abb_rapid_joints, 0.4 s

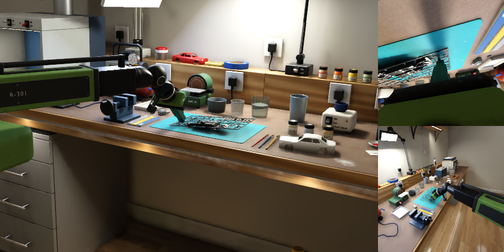R joints -68 114 20 -49 -29, 288 770 27, 1 71 -70, -100 1 0, 0. Torso joints 508. Camera 1092 -702 470, -45 85 -27, 88 47 3
MoveAbsJ [-68.1,113.9,20.1,-48.6,-29.1], vmax, fine, tool0;
g_MoveTo 0.0;
Set_torso [507.5];

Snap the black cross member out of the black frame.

MoveAbsJ [-68.2,119.4,19.5,-50.2,-28.8], vmax, fine, tool0;
